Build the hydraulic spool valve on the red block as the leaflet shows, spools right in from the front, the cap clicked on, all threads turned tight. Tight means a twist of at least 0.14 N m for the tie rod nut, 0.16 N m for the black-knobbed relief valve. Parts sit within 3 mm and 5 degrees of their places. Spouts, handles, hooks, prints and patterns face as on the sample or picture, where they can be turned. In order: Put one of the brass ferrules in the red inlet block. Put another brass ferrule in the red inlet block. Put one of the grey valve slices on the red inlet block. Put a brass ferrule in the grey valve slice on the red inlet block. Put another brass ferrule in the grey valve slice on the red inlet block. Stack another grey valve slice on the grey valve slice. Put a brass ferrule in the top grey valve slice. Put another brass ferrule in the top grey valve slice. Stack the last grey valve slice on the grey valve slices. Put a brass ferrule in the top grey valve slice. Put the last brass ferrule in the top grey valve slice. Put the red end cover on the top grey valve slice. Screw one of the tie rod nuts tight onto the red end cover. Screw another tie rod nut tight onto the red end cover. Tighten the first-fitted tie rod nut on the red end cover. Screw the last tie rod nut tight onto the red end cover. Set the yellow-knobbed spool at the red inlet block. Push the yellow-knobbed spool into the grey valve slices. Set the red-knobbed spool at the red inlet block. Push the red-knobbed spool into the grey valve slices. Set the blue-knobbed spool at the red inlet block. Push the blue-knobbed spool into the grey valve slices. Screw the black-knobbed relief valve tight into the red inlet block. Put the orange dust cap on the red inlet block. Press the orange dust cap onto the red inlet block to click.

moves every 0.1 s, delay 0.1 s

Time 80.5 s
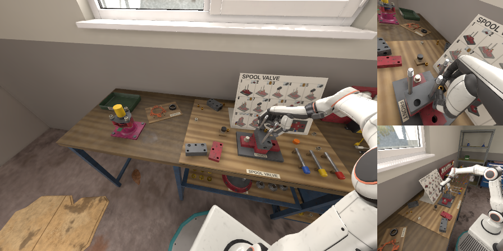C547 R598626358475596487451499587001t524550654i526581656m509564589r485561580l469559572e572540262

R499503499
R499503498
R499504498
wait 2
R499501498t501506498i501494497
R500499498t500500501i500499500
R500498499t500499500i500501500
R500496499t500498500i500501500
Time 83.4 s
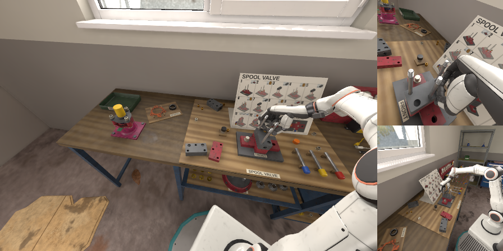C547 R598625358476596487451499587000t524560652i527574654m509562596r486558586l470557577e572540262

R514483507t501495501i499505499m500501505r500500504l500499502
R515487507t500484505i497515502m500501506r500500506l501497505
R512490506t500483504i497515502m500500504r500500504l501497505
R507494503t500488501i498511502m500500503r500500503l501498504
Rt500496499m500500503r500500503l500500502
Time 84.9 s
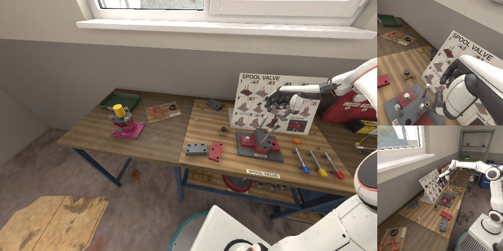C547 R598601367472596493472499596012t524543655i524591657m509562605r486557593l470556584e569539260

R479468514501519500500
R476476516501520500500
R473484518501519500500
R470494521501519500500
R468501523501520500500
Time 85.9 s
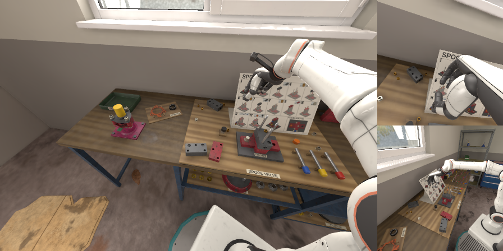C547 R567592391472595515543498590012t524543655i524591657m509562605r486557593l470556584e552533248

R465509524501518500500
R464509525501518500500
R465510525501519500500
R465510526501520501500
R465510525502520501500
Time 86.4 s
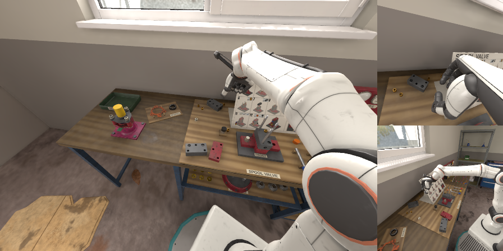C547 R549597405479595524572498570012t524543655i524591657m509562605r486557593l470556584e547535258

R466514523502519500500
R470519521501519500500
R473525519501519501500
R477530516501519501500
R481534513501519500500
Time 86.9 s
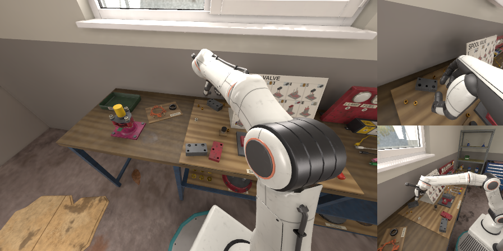C547 R533608417488594532592498539012t524543655i524591657m509562605r486557593l470556584e538544277

R483538511501519500500
R483541510501519500500
R484541510501519500500
R486539509501517500500
R487536508501515500500
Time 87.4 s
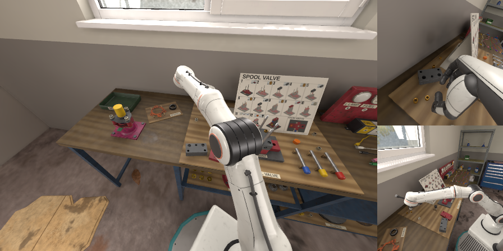C547 R524629424501594535600498503012t524543655i524591657m509562605r486557593l470556584e526562296

R492528505500510500500
R497521502500504501500
R500510499
R500503498500500500500
hold
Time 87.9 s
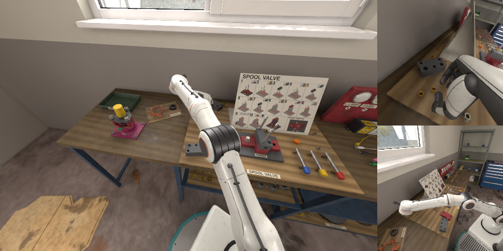C547 R521641426505593535600498491012t524543655i524591657m509562605r486557593l470556584e521577305

hold
hold
R503502504
R505506509
R506510510501500501500
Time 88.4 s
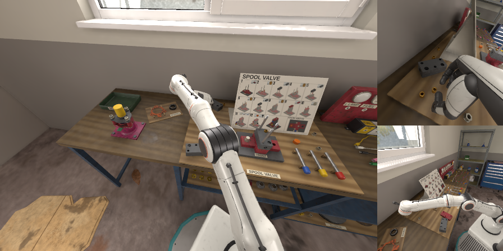C547 R522642428506593535600498491012t524543655i524591657m509562605r486557593l470556584e521579306

R505511508
R503510504
R501510501
R500505499
R500501498
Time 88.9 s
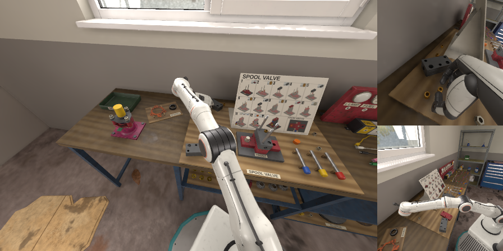C547 R523648431505593536600499491012t524543655i524591657m509562605r486557593l470556584e521584309

R500498498500499500500
Rt500503500i500497500
Rt500505500i500495500
hold
Rt500503500i501495500
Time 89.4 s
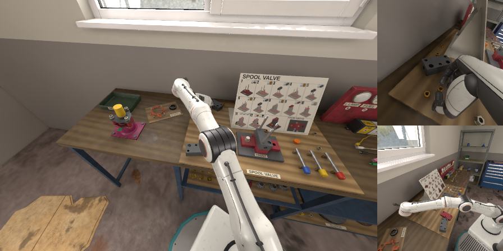C547 R523648431505593536600498491007t524546655i525588657m509562605r486557593l470556584e521584308

Rt500502500i501495500
Rt500502500i501495500
Rt500503500i500495500
Rt500501499i500498499
Rt501506497i501493496m500500497r499500497l500500497
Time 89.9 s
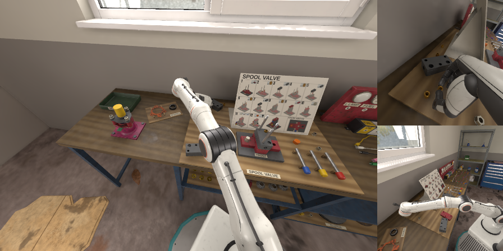C547 R523648431505593536600498491002t524549655i526582658m509562605r486557593l470556584e521584308

Rt501511494i502489493m500499495r500500496l501501496
Rt501512494i502489493r500500496
Rt501513494i502488494m500500495r500500496l501501496
Rt502513495m500500495r500500496
Rr500501496l500501497
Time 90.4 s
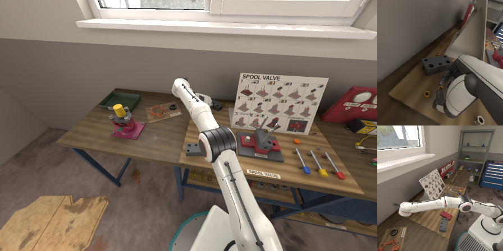C547 R523648431505593536600498491000t524550654i526581656m509562598r486557588l470557579e521584308

Rm500500496r500501496l500501497
R500498499m500500496r500501496l500501497
R501491498
R502482496m500501496r499501497l500501497
R507474490500498500500
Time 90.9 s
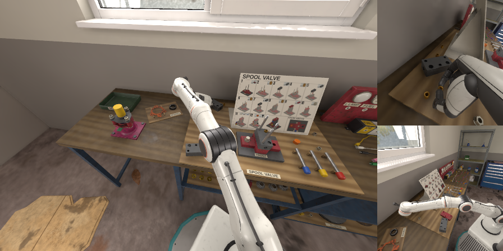C547 R523646431505593536600498491000t524550654i526581656m509561592r486558582l469558575e522584308

R514471483500496500500
R519468476500495500500m500502499r500502498l500501499
R522465471500494500500
R524463469500494500500
R526461468499493500500
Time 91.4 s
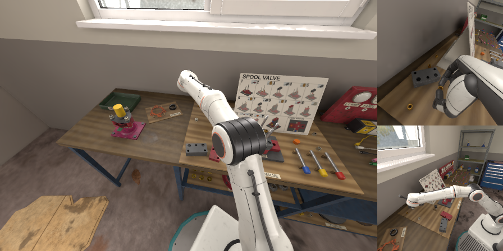C547 R532630420501593537600499500001t524550654i526581656m509564589r486560579l469560572e528562296

R525461467499493500500
R526460467499493500500
R525461467499493500500
R525462468499494500500
R527465466499494500500
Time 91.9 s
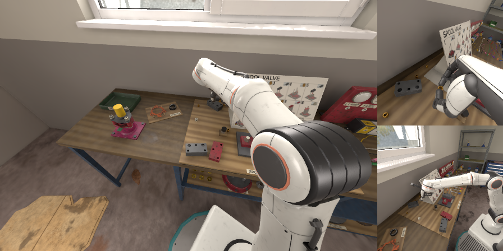C547 R545609403496593536599499514001t524550654i526581656m509564589r486560579l469560572e538542272

R528470466500493500500
R529476464500493500500
R531482461499493499500
R533488459499493499500
R535493457500494500500
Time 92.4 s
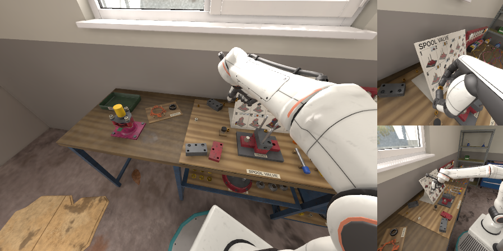C547 R561596384491593535596499528001t524550654i526581656m509564589r486560579l469560572e546533248

R535497456500494500500
R534499456499493500500
R535499457499493500500
R536499457499494499500
R536499456499494499500
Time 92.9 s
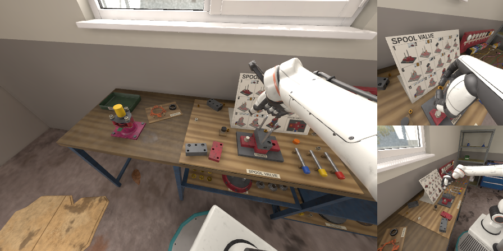C547 R579595361485593534591499541001t524550654i526581656m509564589r486560579l469560572e546532222

R535500456499493500500
R534502457499493500500
R532505460499493499500
R526513468499493499500
R520524476499493499500
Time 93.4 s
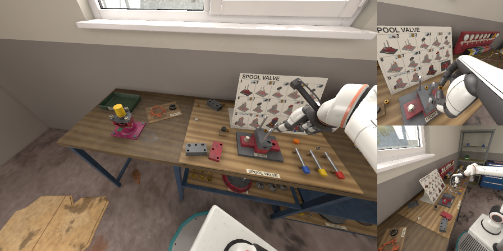C546 R597597339481593532585499553001t524550654i526581656m509564589r486560579l469560572e534536207

R511538487499493500500
R505547495499493500500
R499544501500495500500
R495534506500497499500
R491522510500498499500
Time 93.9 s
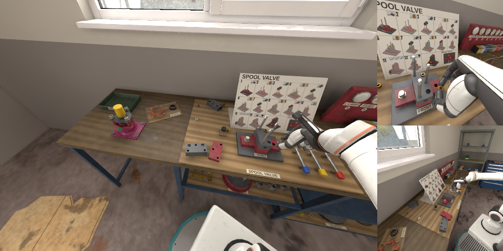C546 R601618335477593529578500563001t524550654i526581656m509564589r486560579l469560572e531535212

R490511512
R493504508
hold
hold
hold
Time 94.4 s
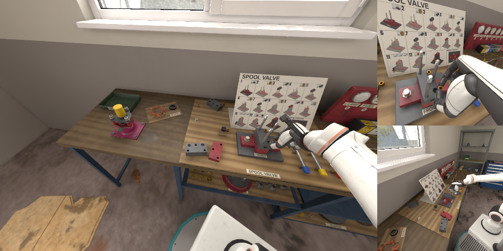C546 R597622339478593528577499563001t524550654i526581656m509564589r486560579l469560572e535534214

hold
hold
R500500500
hold
hold
R500500500
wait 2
R499502501
R497504504
R496505505
R496505505
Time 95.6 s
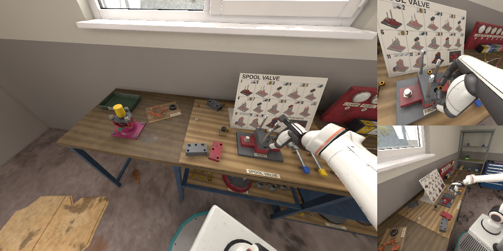C546 R597624340478593528577499564001t524550654i526581656m509564589r486560579l469560572e536534214

R498504503
R499502501
R500501500
hold
hold
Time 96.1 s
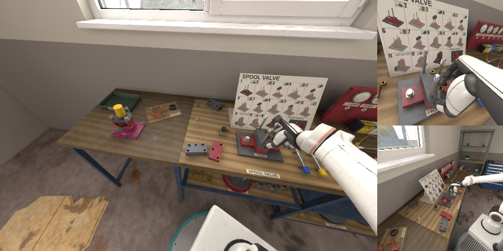C546 R595626341478593528577499564001t524550654i526581656m509564589r486560579l469560572e537534215

R501501499
hold
R500502499
R500503500
R500504500
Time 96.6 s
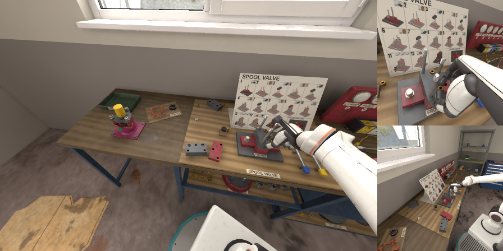C546 R596626341478593528577499563001t525550654i526581656m509564589r486560579l469560572e537533215

R500505500
hold
hold
R500502500t500506497i501493497
R500500499t499500500i500499500
R500499499t500499500i500501500
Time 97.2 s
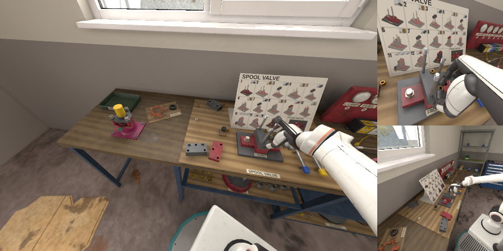C546 R596626341478593528577499563002t525550654i526581656m509564589r486560579l469560572e537533216

R500497499t500498500i500502500
R500493500t501498500i500502500
R500490500t500505499i500496498m499497516r500497514l501496512
R501491500t501514495i502487494m499497513r500497511l502496510
R501495499t502521490i504481489m500499505r500499505l501498504
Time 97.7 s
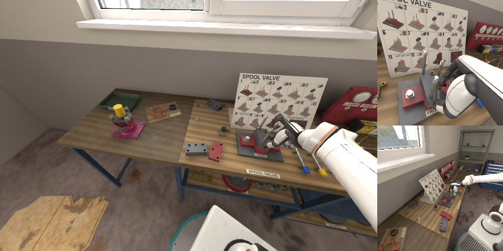C546 R596623341478593528577499563000t525550654i526581656m509561598r486558587l469557579e537534215

Rt503521490i504482490m500500495r500500496l501501497
R500500500t502517492i502486493r500500496
R500502500m500500496r500501496l501501497
R500504500t499498503i499501504m500501509r500499507l500499506
R500506500t499499503i498501504r500499508
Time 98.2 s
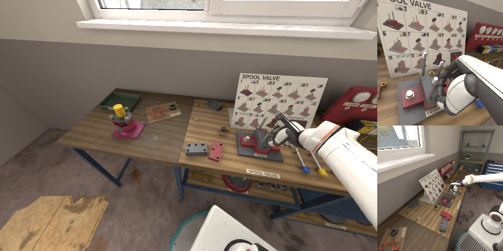C546 R596623341478593528577499563000t525559652i529573653m509561595r486558585l470557577e536534214

R500509500
R499509500t500500499i500500499
R499509500t501509495i502491494m500500497r500501498l500500498
Rt502517491i503483490m500499495r500500496l501500496
R500506500t503521490i504481489r500500496l501501496
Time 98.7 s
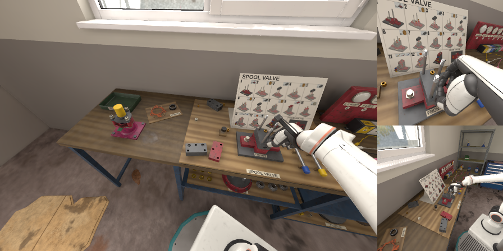C546 R596625342478593528577499563000t525558652i528574654m509562604r486557592l470556583e537534215

Ri503481489m500500495r500500496l501501496
R500506499m500500495r500500496l501501497
R500505499r500501496l500501497
R500499499m500500496r499501496l500501497
R501493498
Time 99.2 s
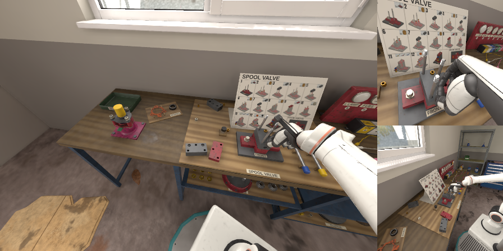C546 R596625342478593528577499563000t525559652i527573655m509561596r486558586l470557577e537534215

R506486493t502511494i502490493m499500500r500499500l501499500
R511483487t501496500i500505498m500500503r500499503l501498505
R511486486t500484504i498516501m500500510r500499509l500499505
R509491489t500484504i498516502m500500509l500499504
R506495494t499488501m499500507r500501505l500500502
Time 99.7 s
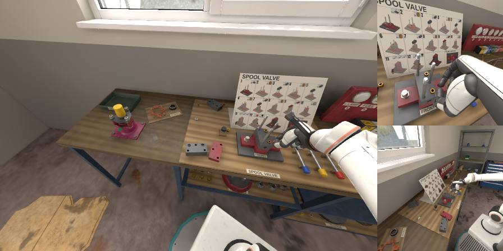C546 R599619337478593529577499563001t525550655i526583655m509561601r486556590l470556580e533535213

Rt500496499r500501502l500500502
R500500499l500500503
hold
hold
Rt500496506i499505507m500500506r500499502
Rt500481518i497524519m499503527r500496516l502497507
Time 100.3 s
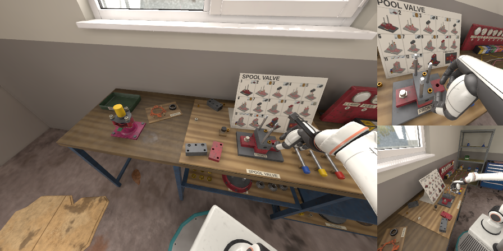C546 R600618336478593528577499563012t524543654i525590657m508561605r486557594l469556584e532535212

Rt499460522i500543521m498531559r497517557l502500536
Rt499454514i504543511m497577562r496555574l496532565
Rt498464503i505527501m499573540r495589556l488581555
Rt498482498i505511499m500547511r499575520l488583524
Rt498492498i503507498m500522500r501534502l495551498
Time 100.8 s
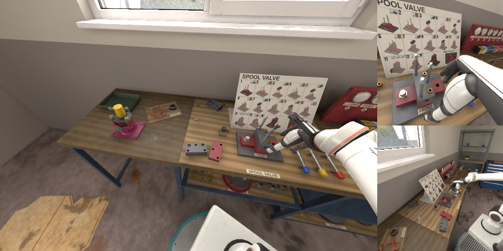C546 R600618336478593528577499564120t523493677i527641678m506627678r482608673l465589652e532535212

Ri502504499r501513498l501519493
Rl501509495
Rl500507496
R500499500
R500494500e500495500
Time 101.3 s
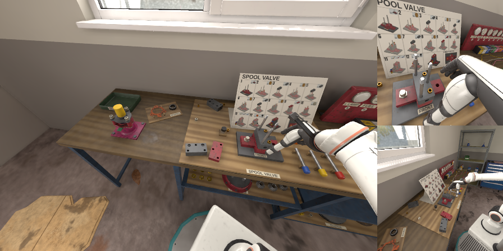C546 R600618336478593528577499564136t521485675i530649677m506649678r482649673l461643648e532535212

R501487500e500486500
R501479499e500480500
R500475499e499479499
R500474499e499480499
R500477500e500480500
